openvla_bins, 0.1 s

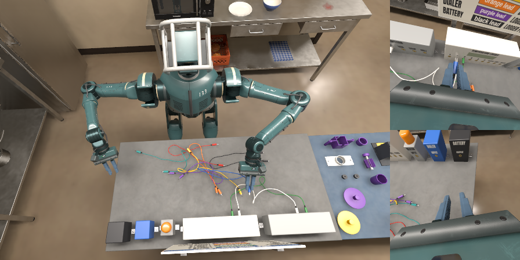R -414 208 1006, 24 88 41, -94 32 -13, 23. L 253 266 923, -3 96 27, -100 -4 2, 11. Base. Camera 1159, -2 -45 -89

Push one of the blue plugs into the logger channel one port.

128 128 128 128 128 128 52 129 145 146 134 127 125 0 128 128 128
